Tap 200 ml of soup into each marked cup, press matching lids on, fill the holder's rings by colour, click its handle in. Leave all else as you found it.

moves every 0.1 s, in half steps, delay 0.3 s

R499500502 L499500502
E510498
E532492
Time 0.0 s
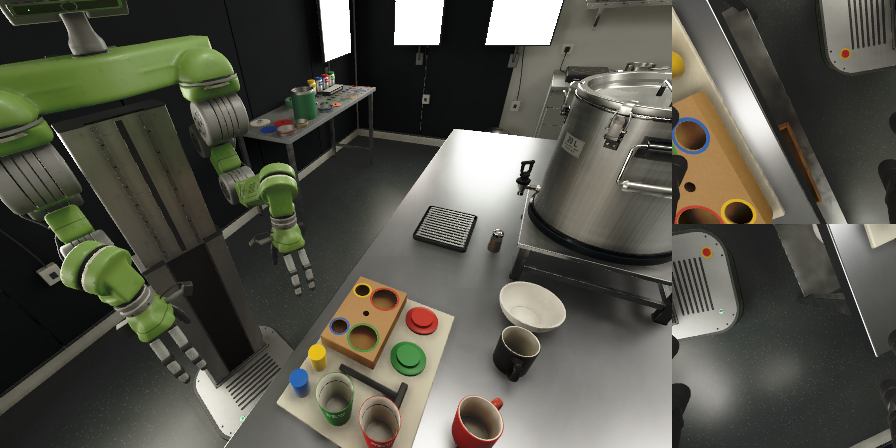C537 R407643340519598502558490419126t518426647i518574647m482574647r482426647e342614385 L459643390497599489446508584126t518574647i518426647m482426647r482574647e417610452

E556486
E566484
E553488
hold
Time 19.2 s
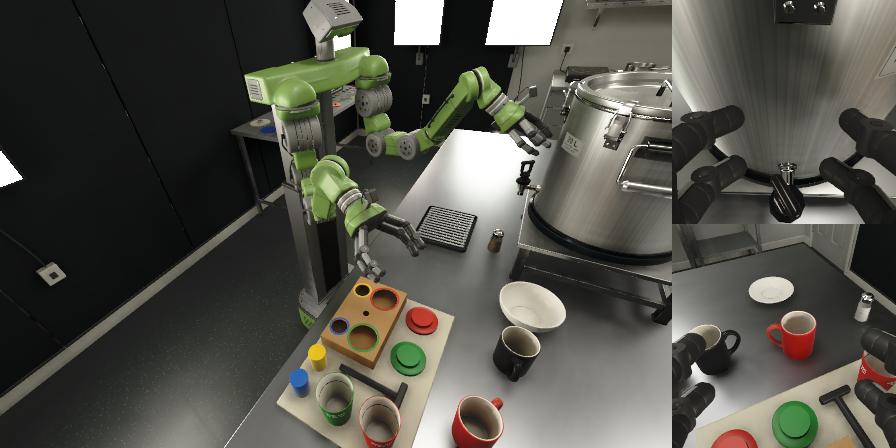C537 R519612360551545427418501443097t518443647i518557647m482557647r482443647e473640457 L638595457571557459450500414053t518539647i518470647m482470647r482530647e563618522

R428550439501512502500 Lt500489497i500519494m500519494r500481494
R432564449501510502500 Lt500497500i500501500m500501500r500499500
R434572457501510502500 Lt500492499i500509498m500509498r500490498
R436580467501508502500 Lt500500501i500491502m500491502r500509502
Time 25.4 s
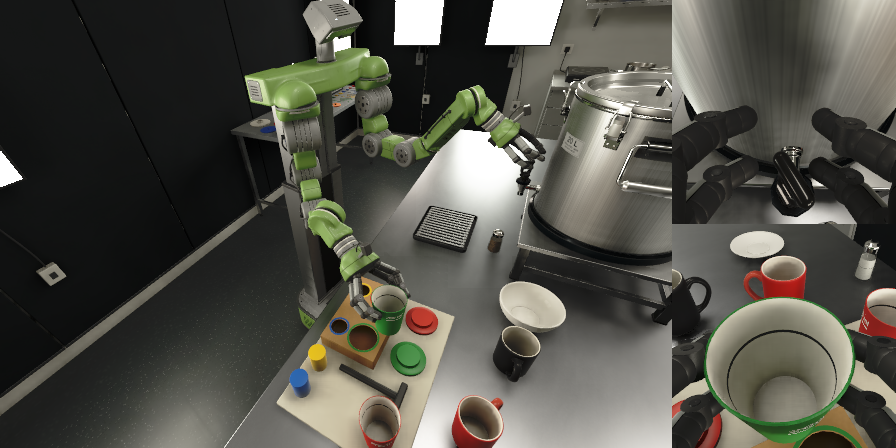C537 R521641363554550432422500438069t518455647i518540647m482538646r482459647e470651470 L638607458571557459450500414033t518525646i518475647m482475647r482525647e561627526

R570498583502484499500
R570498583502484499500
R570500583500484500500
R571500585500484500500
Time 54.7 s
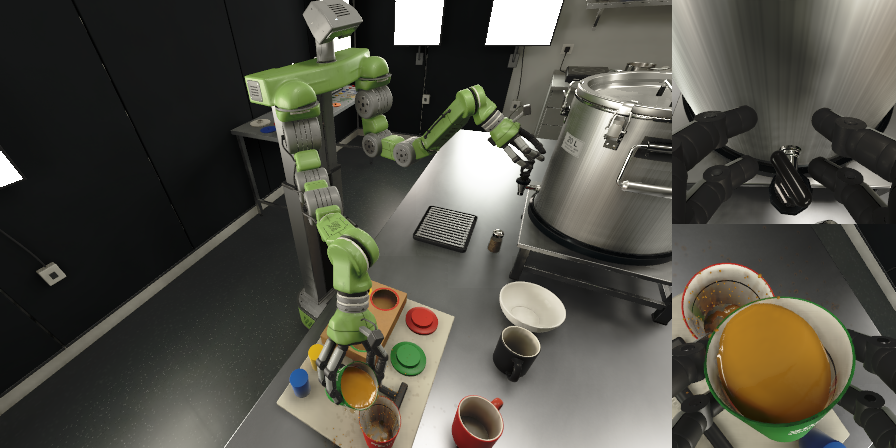C537 R496647318493583445414467461068t518456647i518540647m482538647r482459647e481615426 L638607458570557458449500414033t518525646i518475647m482475647r482525647e560627526

hold
hold
hold
hold
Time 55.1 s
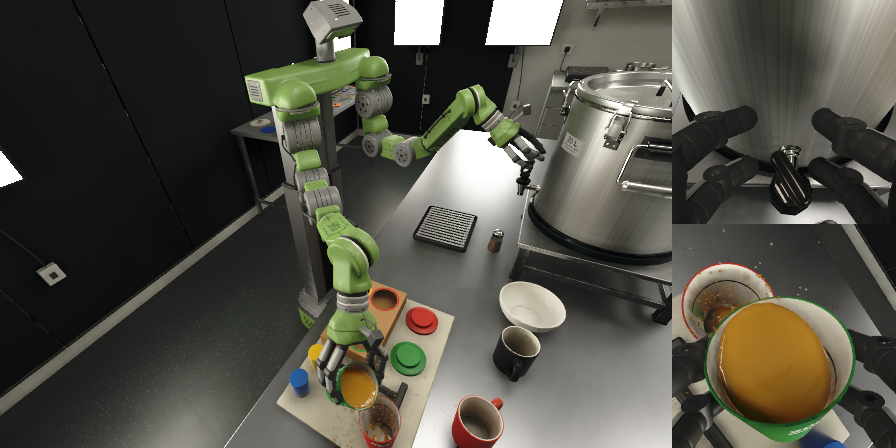C537 R496647318493583445414467461068t518456647i518540647m482538647r482459647e481615426 L638607458570557458449500414033t518525646i518475647m482475647r482525647e560627526

hold
hold
hold
hold
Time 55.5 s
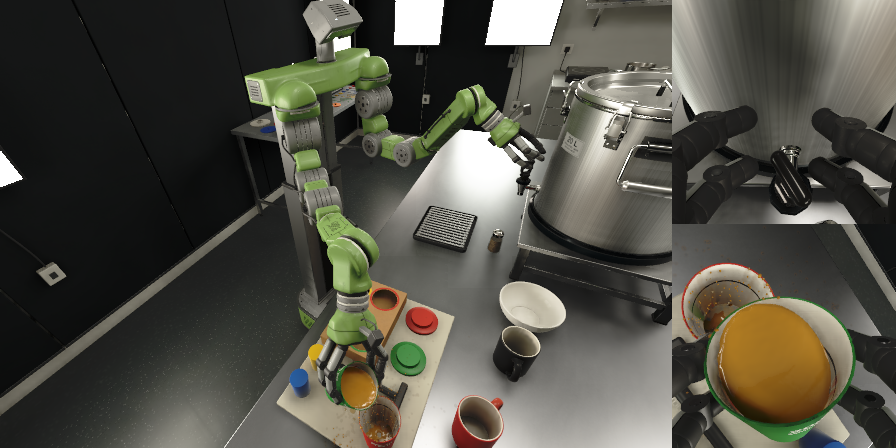C537 R496647318493583445414467461068t518456647i518540647m482538647r482459647e481615426 L638607458570557458449500414033t518525646i518475647m482475647r482525647e560627526

hold
hold
hold
hold
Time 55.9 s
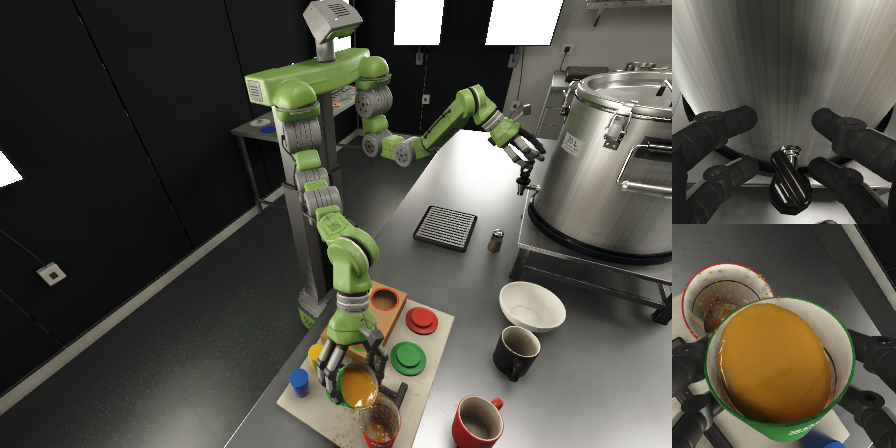C537 R496647318493583445414467461068t518456647i518540647m482538647r482459647e481615426 L638607458570557458449500414033t518525646i518475647m482475647r482525647e560627526

hold
hold
hold
hold
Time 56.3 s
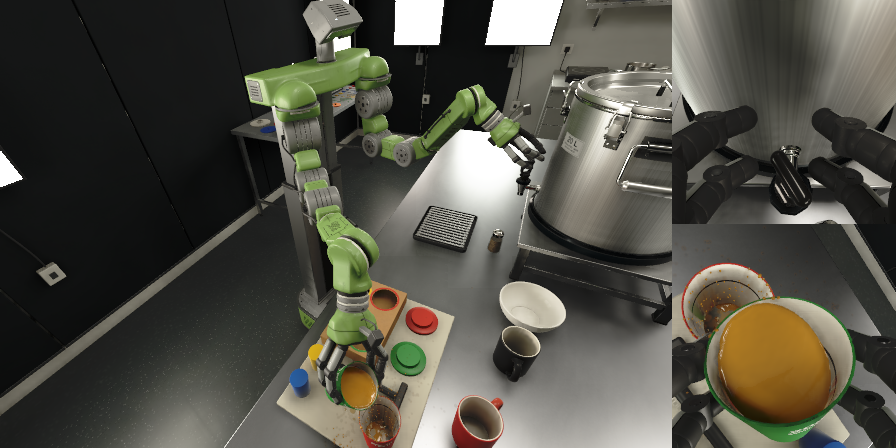C537 R496647318493583445414467461068t518456647i518540647m482538647r482459647e481615426 L638607458570557458449500414033t518525646i518475647m482475647r482525647e560627526

hold
hold
hold
R499496506498500497500
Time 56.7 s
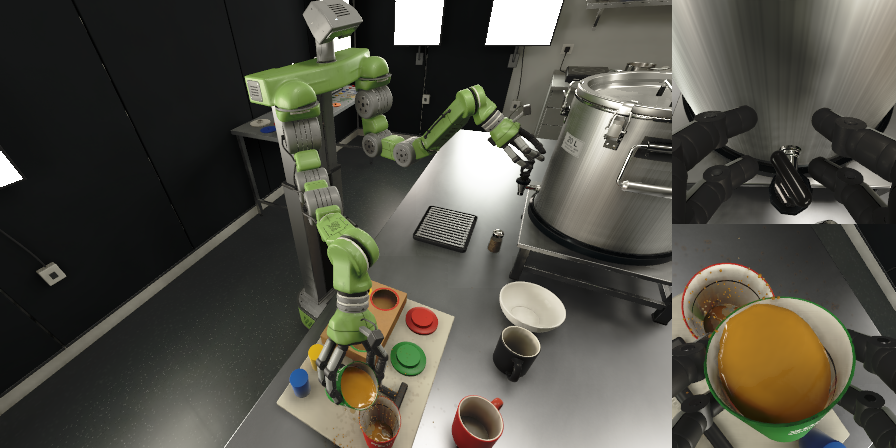C537 R496647318493583445414467461068t518456647i518540647m482538647r482459647e481615426 L638607458570557458449500414033t518525646i518475647m482475647r482525647e560627526

R498498508495500492500
R497500509490500485500
R494500509486500483500
R486500511484500479500
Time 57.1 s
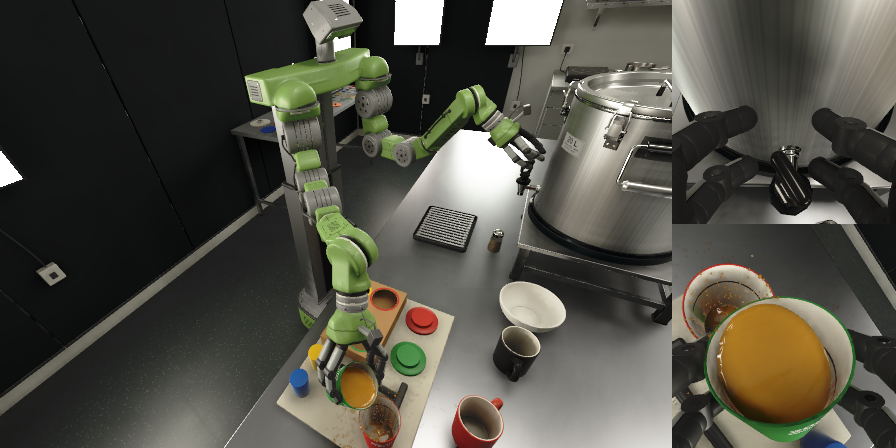C537 R496647319495582443413469462068t518456647i518540647m482538647r482459647e480617427 L638607458570558458449500414033t518525646i518475647m482475647r482525647e560627526

R484504515483500478500
R481508519480500477500
R481510519479500475500
R483510518479502475500
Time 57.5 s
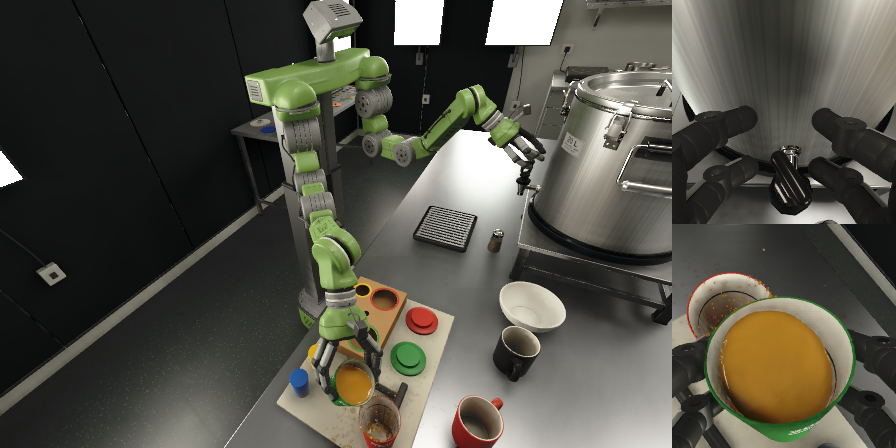C537 R494648320508575435409479465068t518456647i518540647m482538647r482459647e475625434 L638607458570558458449500414033t518525646i518475647m482475647r482525647e560627526

R485510514480500477500
R489510512481500479500
R492508510484500479500
R499494513486500483500
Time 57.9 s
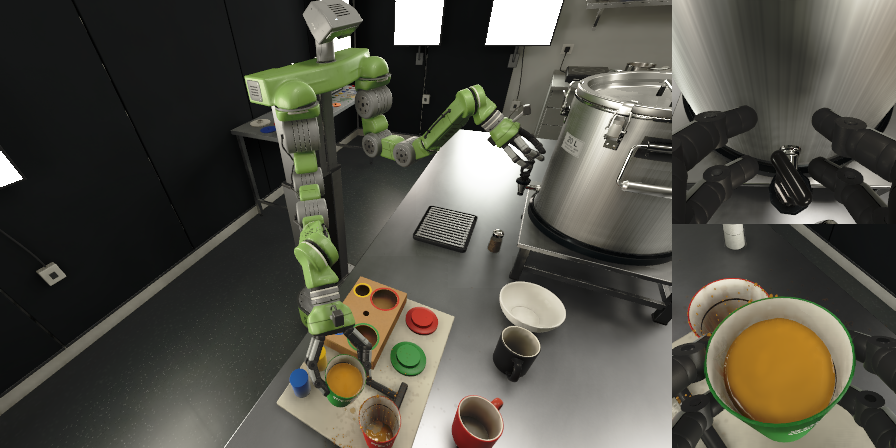C537 R490651323520562424406490468068t518456647i518540647m482538647r482459647e469636444 L638607458570557458449500414033t518525646i518475647m482475647r482525647e560627526

R507476519490498488500
R516454525493496493500
R523434528498496497500
R529422534500494500500
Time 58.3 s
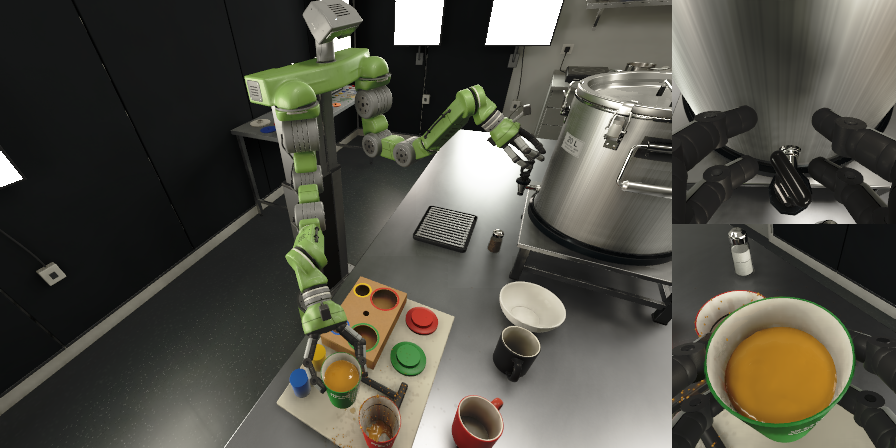C537 R490650325527551419405499468068t518456647i518540647m482538647r482459647e467642450 L638607458570558458449500414033t518525646i518475647m482475647r482525647e560627526

R533420541500494500500
R539422546500492500500
R544426550500492500500
R547434555500490500500
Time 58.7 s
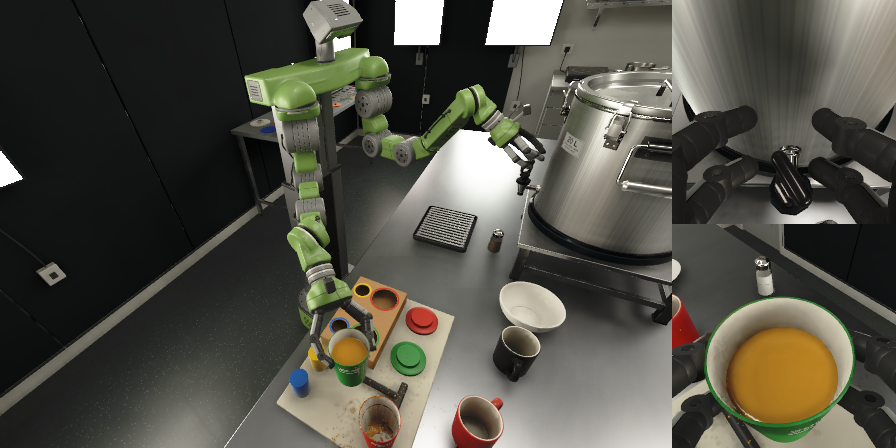C537 R496635332531550419407500464068t518456647i518540647m482538647r482459647e469638451 L638607458570557458449500414033t518525646i518475647m482475647r482525647e560627526

R549440559500490500500
R554450562500490500500
R559460566500488500500e515494516
R562470570500488500500e516500521
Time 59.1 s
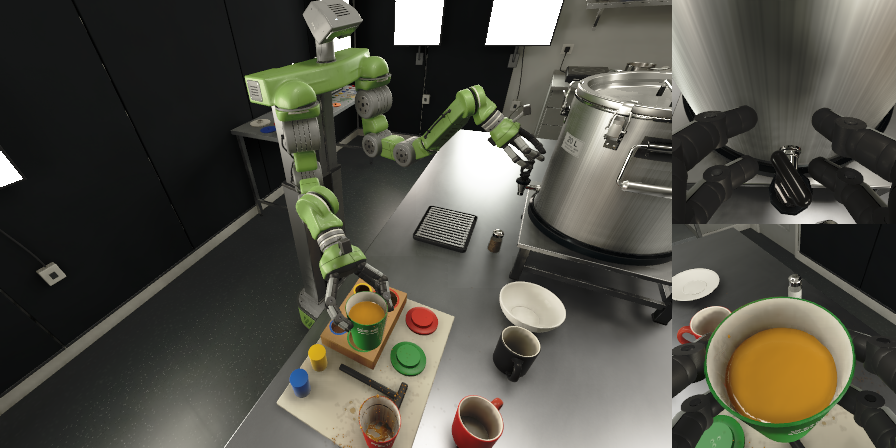C537 R507621343536550421409500458068t518456647i518540647m482538647r482459647e471634454 L638607458570557458449500414033t518525646i518475647m482475647r482525647e560627526

R563478572502488499500e513500525
R565486572502486499500
R565492572500486500500
R564500573500488500500
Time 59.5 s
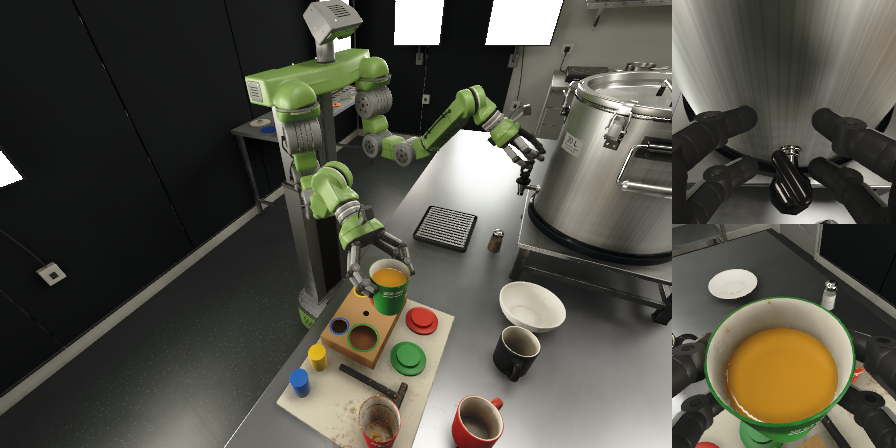C537 R520615357543550425413500451068t518456647i518540647m482538647r482459647e474634460 L638607458570558458449500414033t518525646i518475647m482475647r482525647e560627526

R563504572500488500500
R562516570500486500500
R560524568500488500500
R557538563502488499500
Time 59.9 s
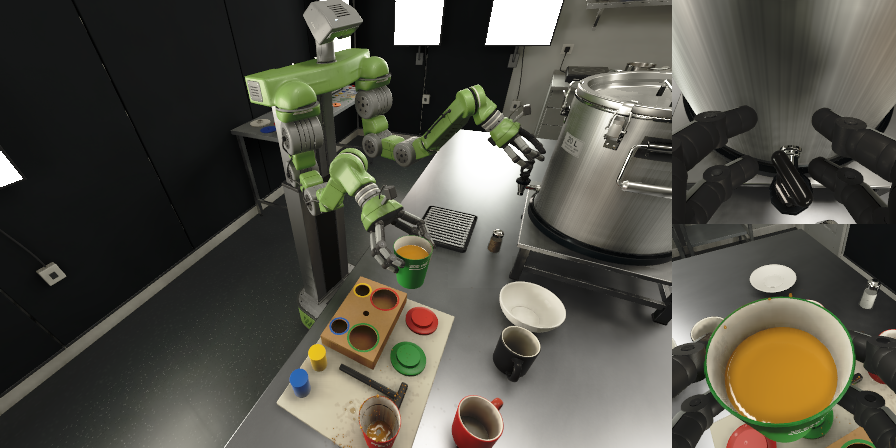C537 R534615372549550429418500443068t518456647i518540647m482538647r482459647e476636467 L638607458570557458449500414033t518525646i518475647m482475647r482525647e560627526

R552548559502488499500
R546562553500490500500
R540568548500492500500
R533576541500494500500
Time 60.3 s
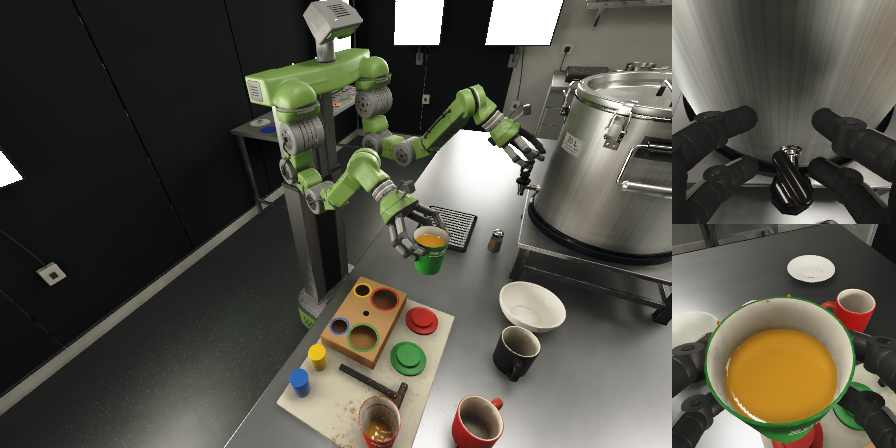C537 R547623386555550433423500436068t518456647i518540647m482538647r482459647e476640475 L638607458570558458449500414033t518525646i518475647m482475647r482525647e560627526

R530582535500494500500
R527584530500494500500
R524584530500494500500
R524584530500494500500
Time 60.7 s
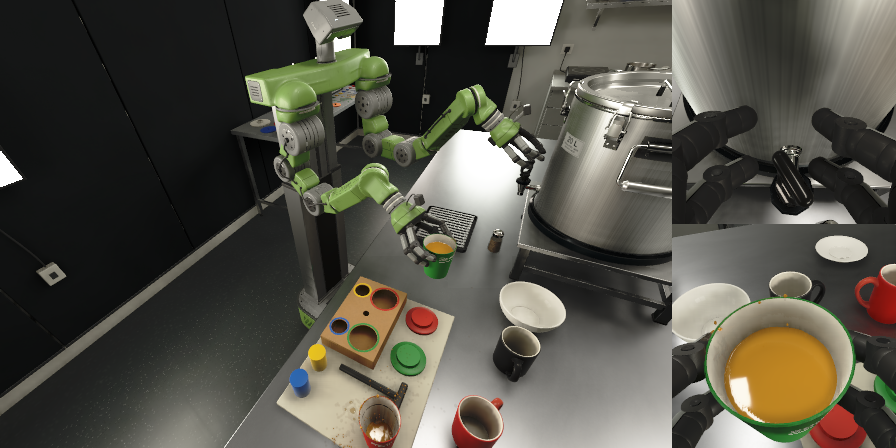C537 R555639395558550436426500433068t518456647i518540647m482538647r482459647e472647483 L638607458570558458449500414033t518525646i518475647m482475647r482525647e560627526

R521582529
R516572521499496498500
R510560515
R504544509
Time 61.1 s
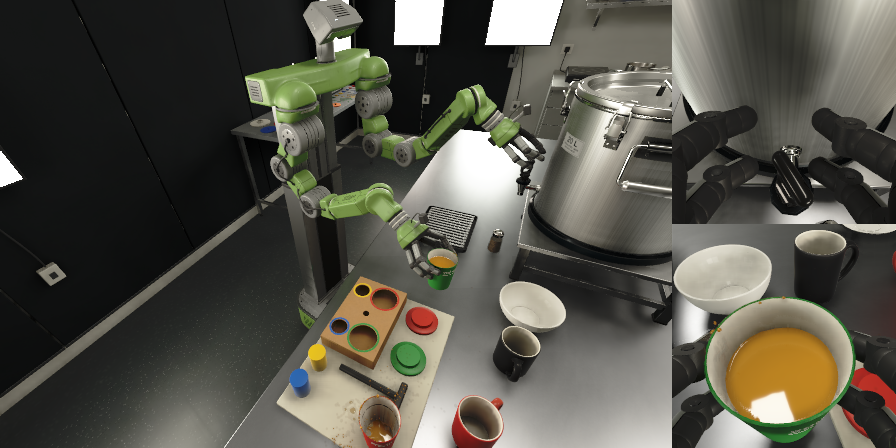C537 R561658401560550438428500430068t518456647i518540647m482538647r482459647e468652487 L638607458570558458449500414033t518525646i518475647m482475647r482525647e560627526

R500528504
R499512503
hold
hold
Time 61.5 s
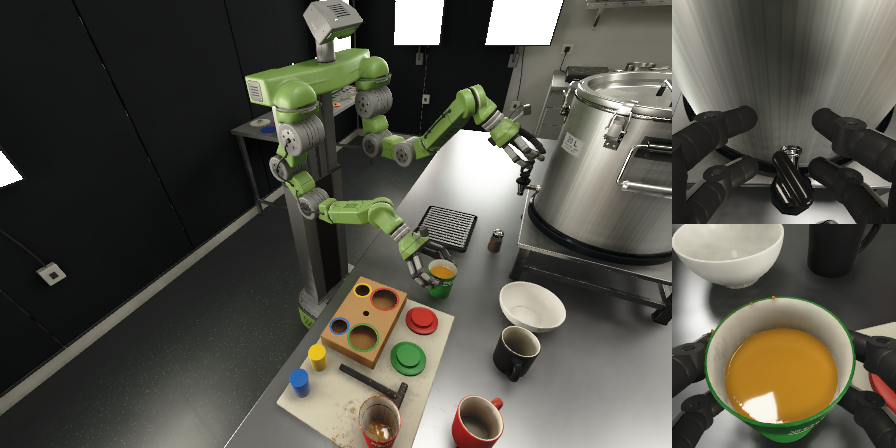C537 R562669402561550439429500429068t518456647i518540647m482538647r482459647e466655489 L638607458570558458449500414033t518525646i518475647m482475647r482525647e561627526

hold
hold
hold
R497498499
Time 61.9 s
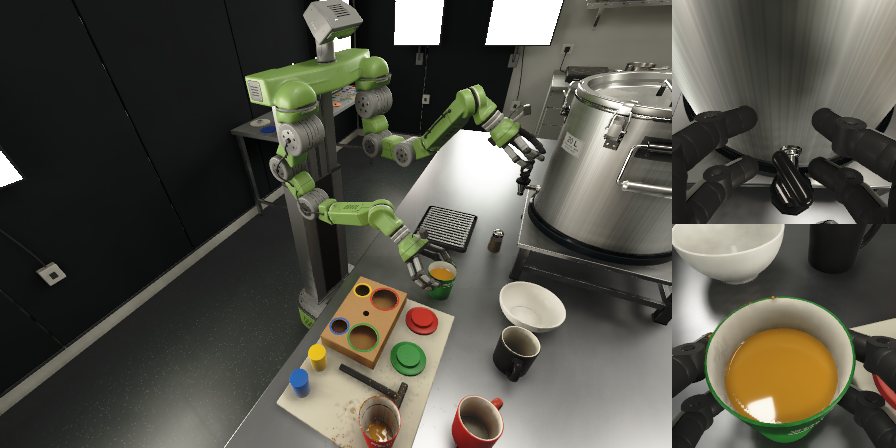C537 R562669403561550439429500429068t518456647i518540647m482538647r482459647e466655489 L638607458570557458449500414033t518525646i518475647m482475647r482525647e560627526

hold
hold
hold
hold
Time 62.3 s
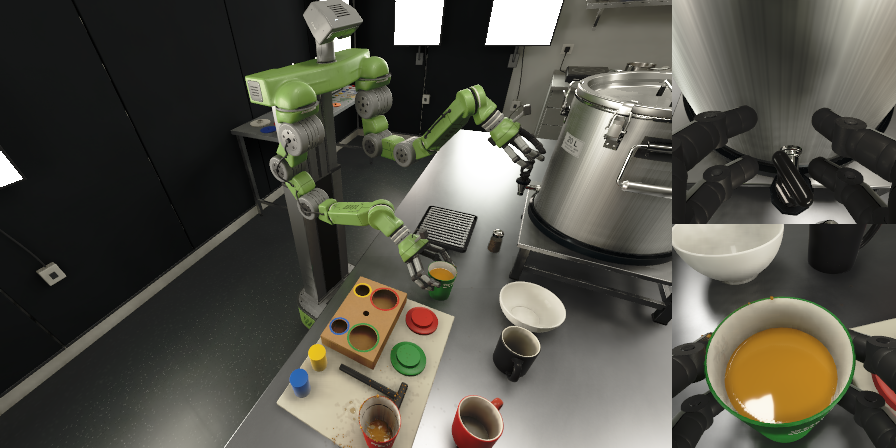C537 R562669402561550439429500429068t518456647i518540647m482538647r482459647e466655489 L638607458570558458449500414033t518525646i518475647m482475647r482525647e560627526

hold
hold
hold
hold
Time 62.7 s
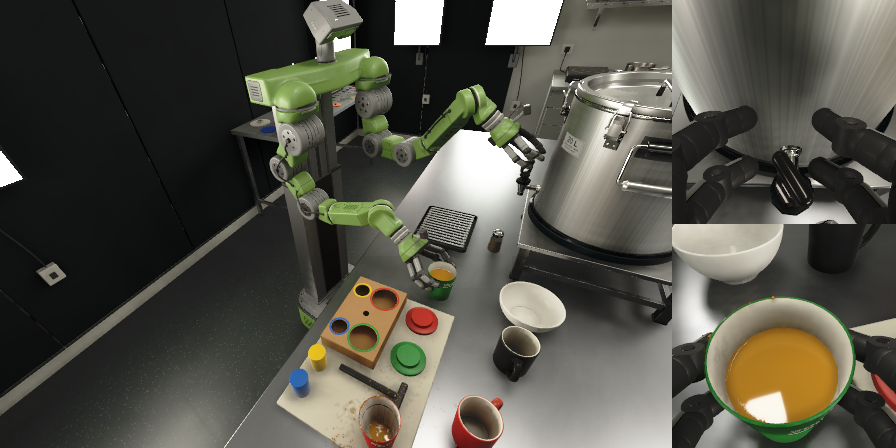C537 R562669402561550439429500429068t518456647i518540647m482538647r482459647e466655489 L638607458570557458449500414033t518525646i518475647m482475647r482525647e560627526

hold
hold
hold
hold
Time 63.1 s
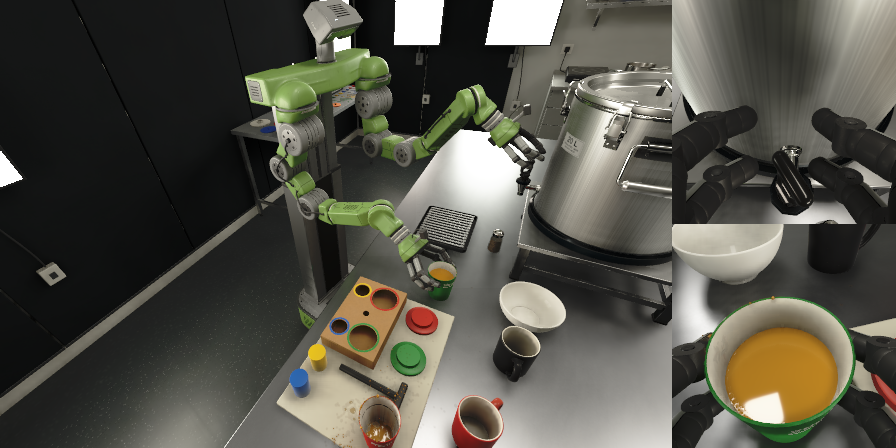C537 R562669402561550439429500429068t518456647i518540647m482538647r482459647e466655489 L638607458570558458449500414033t518525646i518475647m482475647r482525647e560627526

Ri500480497
Rt500506500i500490499m500491499r500510499
Rt500499500i500500501m500500501r500500501
Ri500501500m500501500r500499500
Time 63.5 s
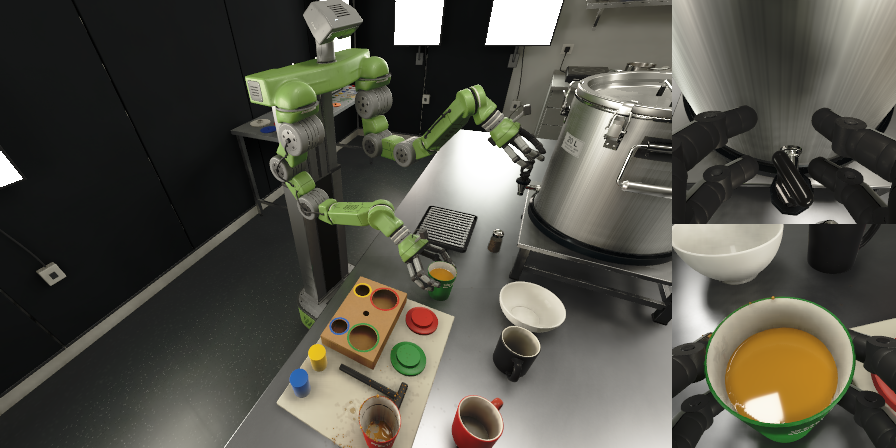C537 R562669402561550439429500429068t518456647i518540647m482538647r482459647e466655489 L638607458570558458449500414033t518525646i518475647m482475647r482525647e560627526

Rt500498500i500501500m500501500r500498500
Rt500498500i500501499m500502499
Rt500497500i500502500m500503500r500497500
Rt500492500i500511500m500512500r500490500
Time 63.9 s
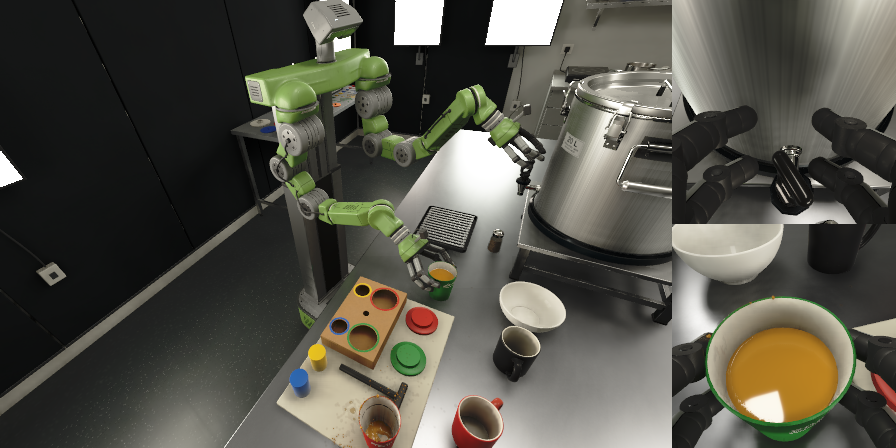C537 R562669402561550439429500429073t518454647i518543647m482540647r482457647e466655489 L638607458570557458449500414033t518525646i518475647m482475647r482525647e560627526

Rt500489500i500517500m500515500r500487500
Rt500493500i500513500
Ri500505499
R498500501
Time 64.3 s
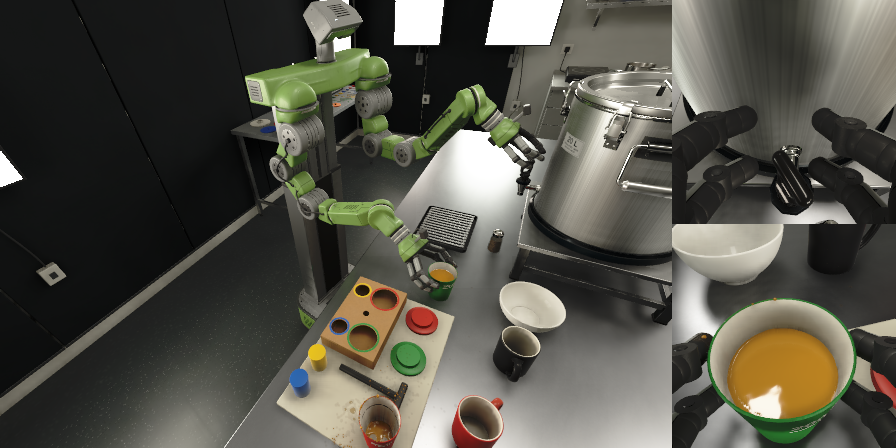C537 R562669402561550439429500429090t518446647i518552647m482550647r482449647e466655489 L638607458570557458449500414033t518525646i518475647m482475647r482525647e561627526

hold
hold
hold
hold
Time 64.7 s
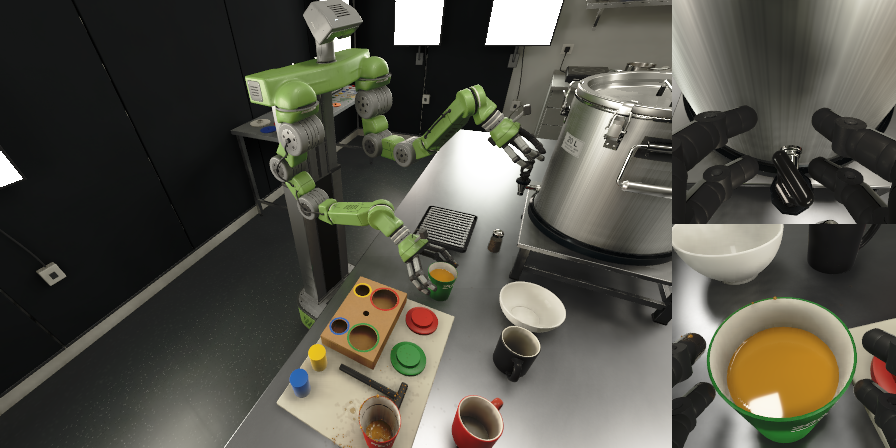C537 R562669402561550439429500429098t518443647i518557646m482556647r482444647e466655489 L638607458570557458449500414033t518525646i518475647m482475647r482525647e561627526

hold
hold
hold
hold
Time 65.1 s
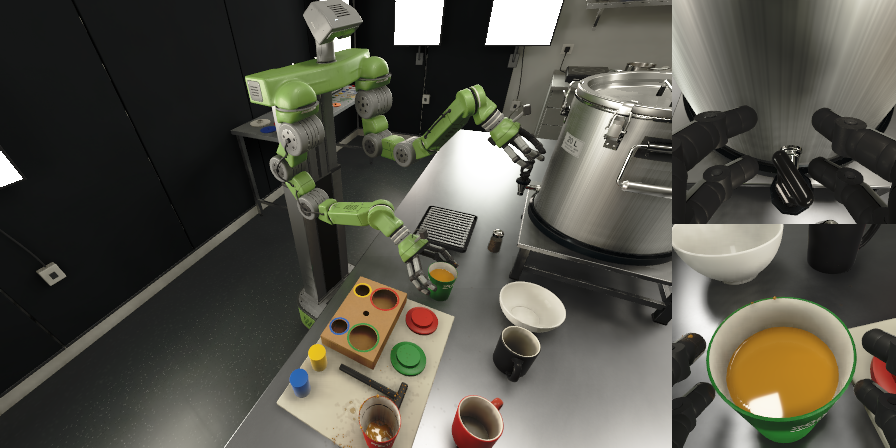C537 R562669402561550439429500429098t518443647i518557646m482556647r482444647e466655489 L638607458570557458449500414033t518525646i518475647m482475647r482525647e561627526

hold
hold
hold
hold
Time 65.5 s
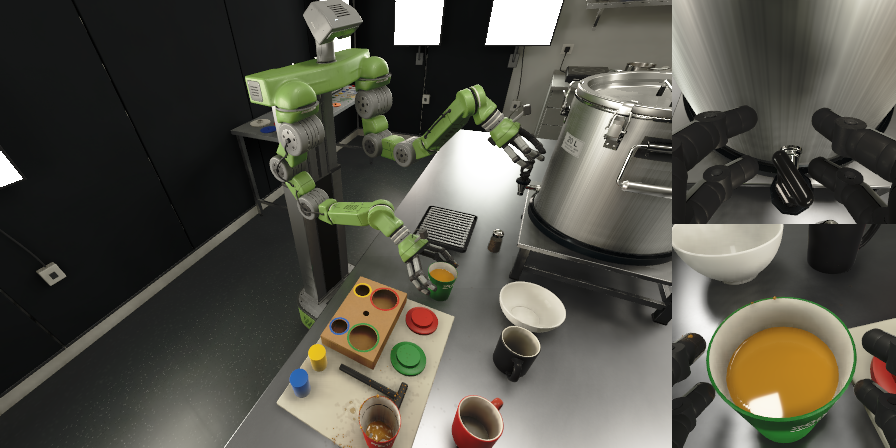C537 R562669402561550439429500429098t518443647i518557646m482556647r482444647e466655489 L638607458570557458449500414033t518525646i518475647m482475647r482525647e560627526

hold
hold
hold
hold
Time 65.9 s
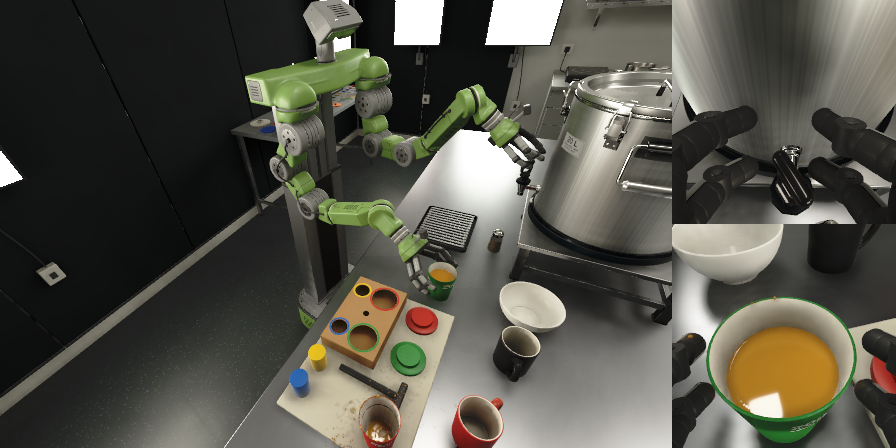C537 R562669402561550439429500429098t518443647i518557646m482556647r482444647e466655489 L638607458570557458449500414033t518525646i518475647m482475647r482525647e560627526

hold
hold
hold
hold
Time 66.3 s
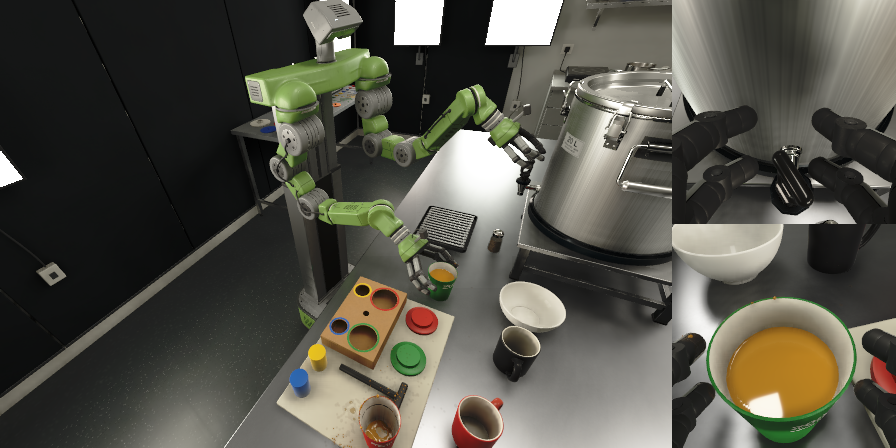C537 R562669402561550439429500429098t518443647i518557646m482556647r482444647e466655489 L638607458570557458449500414033t518525646i518475647m482475647r482525647e560627526

hold
hold
hold
hold
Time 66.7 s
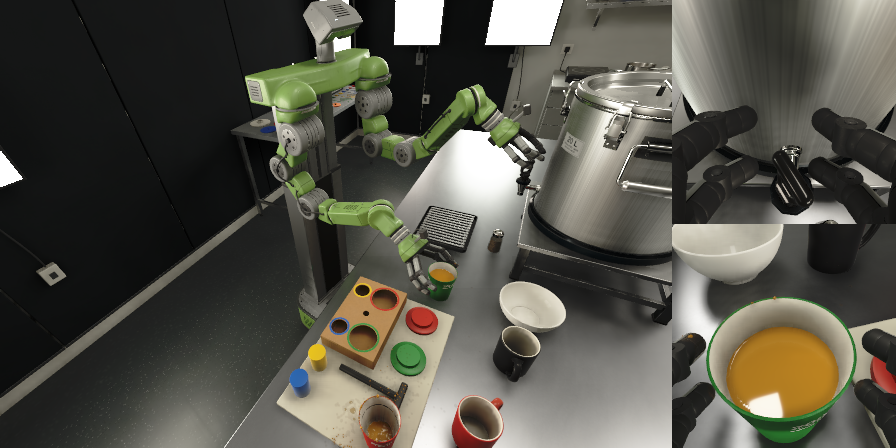C537 R562669402561550439429500429098t518443647i518557646m482556647r482444647e466655489 L638607458570557458449500414033t518525646i518475647m482475647r482525647e560627526

hold
hold
hold
hold
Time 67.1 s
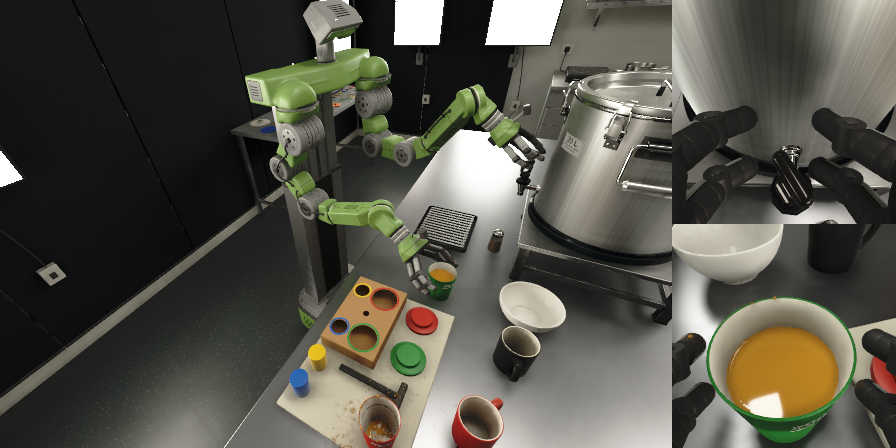C537 R562669402561550439429500429098t518443647i518557646m482556647r482444647e466655489 L638607458570557458449500414033t518525646i518475647m482475647r482525647e560627526

hold
hold
hold
hold
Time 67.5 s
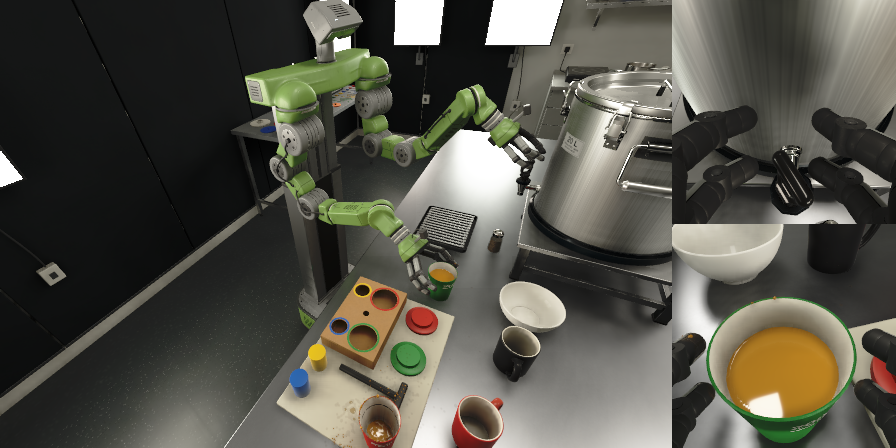C537 R562669402561550439429500429098t518443647i518557646m482556647r482444647e466655489 L638607458570557458449500414033t518525646i518475647m482475647r482525647e560627526

hold
hold
hold
hold
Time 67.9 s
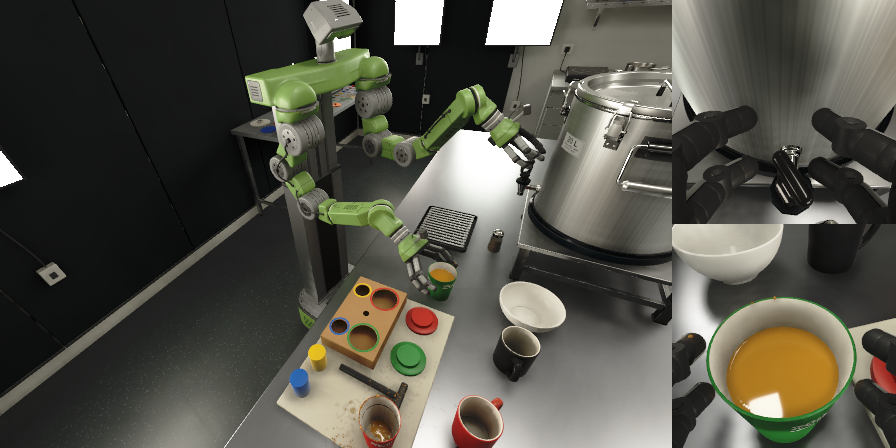C537 R562669402561550439429500429098t518443647i518557646m482556647r482444647e466655489 L638607458570557458449500414033t518525646i518475647m482475647r482525647e560627526

hold
hold
hold
hold
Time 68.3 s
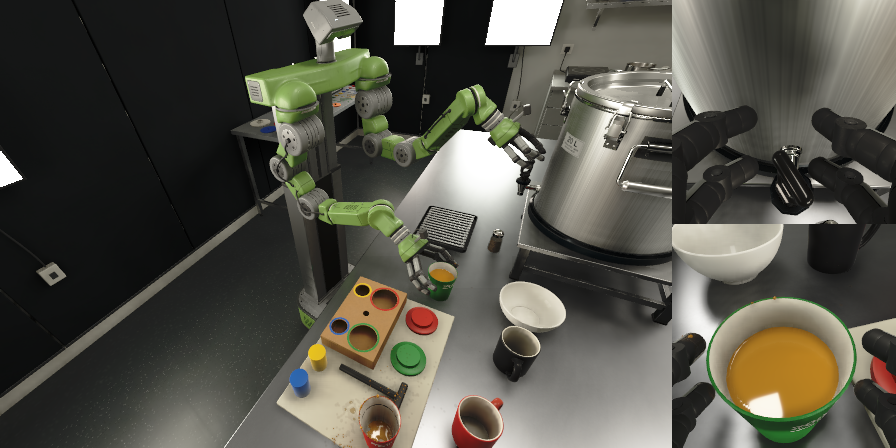C537 R562669402561550439429500429098t518443647i518557646m482556647r482444647e466655489 L638607458570557458449500414033t518525646i518475647m482475647r482525647e560627526

hold
hold
hold
hold
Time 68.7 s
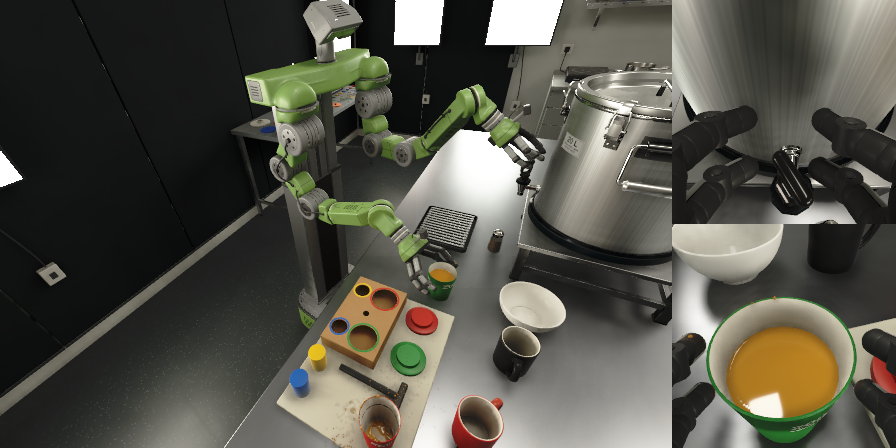C537 R562669402561550439429500429098t518443647i518557646m482556647r482444647e466655489 L638607458570557458449500414033t518525646i518475647m482475647r482525647e560627526

hold
R492484510m500501500
R482464516
R475440516
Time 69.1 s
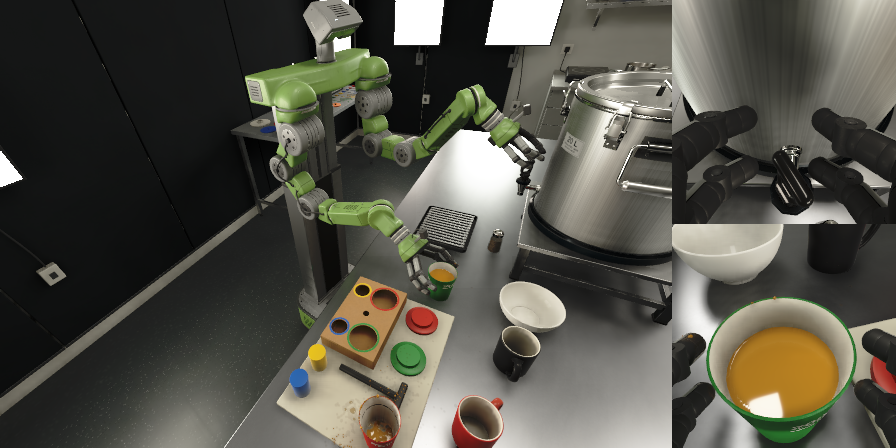C537 R562669402561550439429500429098t518443647i518557646m482556647r482444647e466655489 L638607458570557458449500414033t518525646i518475647m482475647r482525647e560627526

R473420510500502500500
R478408492500504500500
R489404472502506499500
R497406452501508502500
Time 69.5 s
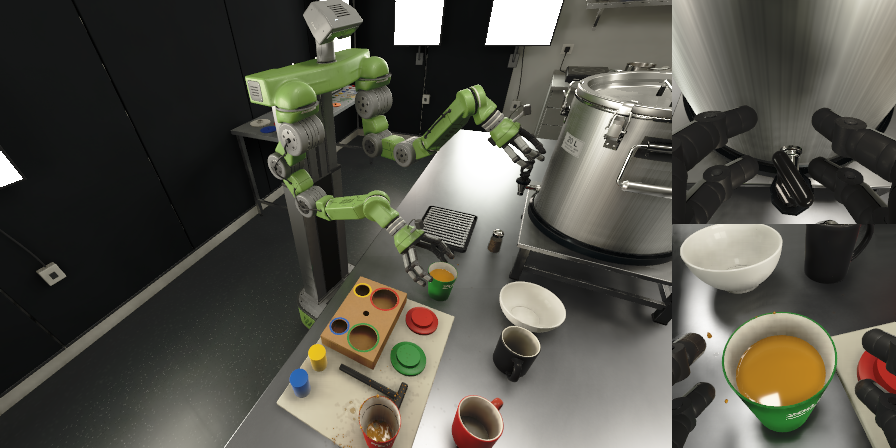C537 R558658405561550438429500430098t518443647i518557646m482557647r482444647e464652491 L638607458570557458449500414033t518525646i518475647m482475647r482525647e561627526

R503412438501508502500
R500420429500510500500
R491428423500512500500
R480442418500514500500
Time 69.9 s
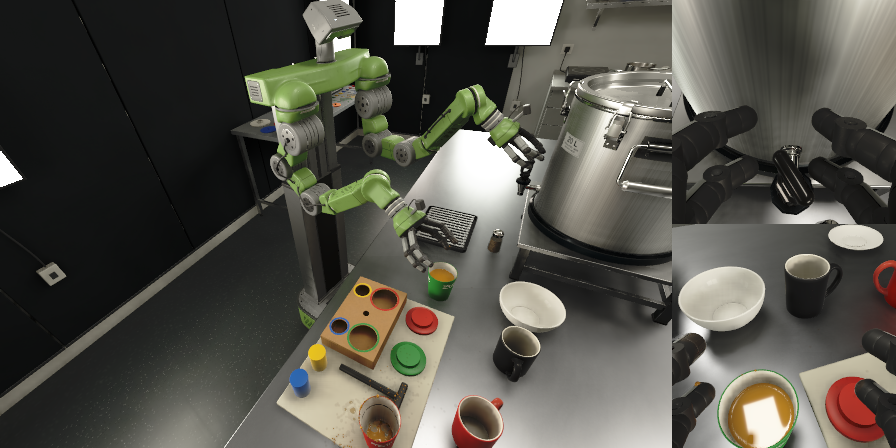C537 R557638395558550436426500433098t518443647i518557646m482557647r482444647e473646482 L638607458570557458449500414033t518525646i518475647m482475647r482525647e561627526

R471454414499514498500
R460470409497514499500
R453484409498516501500
R448494408500518500500
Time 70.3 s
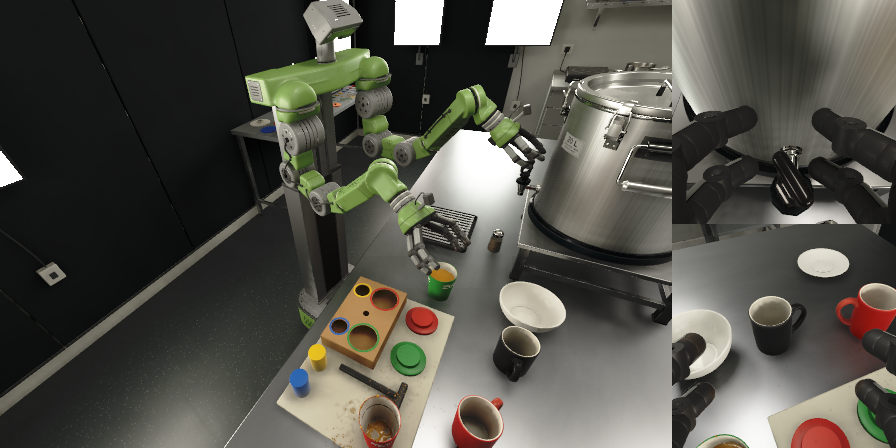C537 R553625377552550431420501441098t518443647i518557646m482557647r482444647e481638469 L638607458570557458449500414033t518525646i518475647m482475647r482525647e560627526

R446500409500518500500
R445506411497516499500
R443514415497516499500
R438524419500516500500
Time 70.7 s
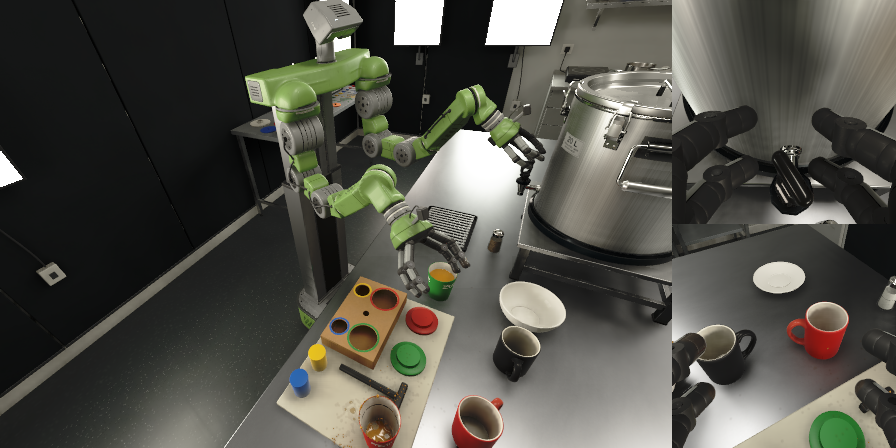C537 R542623356543551425413501451098t518443647i518557646m482557647r482444647e483634459 L638607458570557458449500414033t518525646i518475647m482475647r482525647e560627526

R436532422500516500500
R434542431497516499500
R432552439497514499500
R430560447498514501500
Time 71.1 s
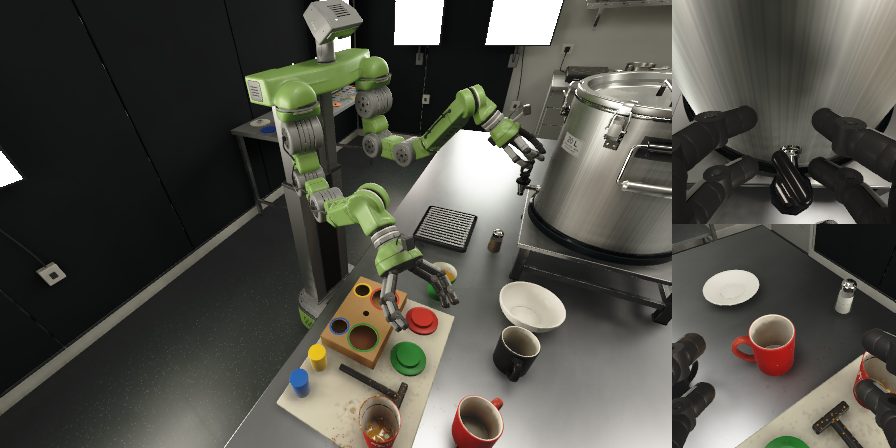C537 R530628338534551421408501461098t518443647i518557646m482557647r482444647e481632450 L638607458570557458449500414033t518525646i518475647m482475647r482525647e560627526

R431566456498512501500
R438568466498510501500
R446566475500508500500
R459550484500506500500
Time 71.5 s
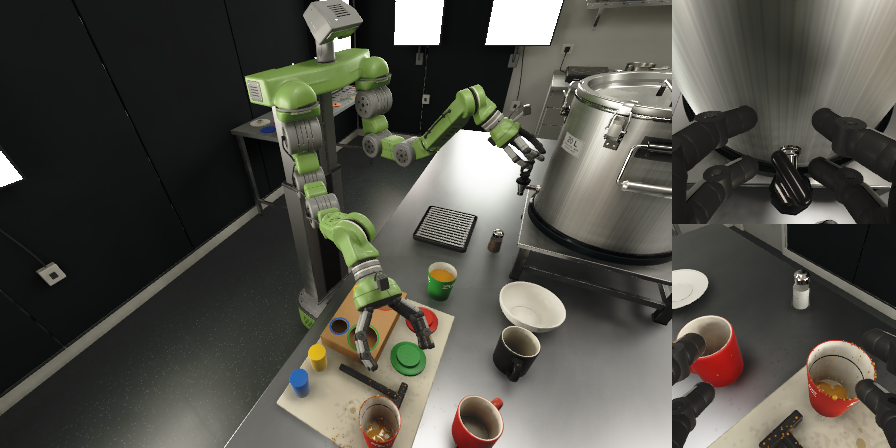C537 R515640325526550418405500470098t518443647i518557646m482557647r482444647e477635446 L638607458570557458449500414033t518525646i518475647m482475647r482525647e560627526

R473530491498504501500
R486514497
R497504502500502500500
hold
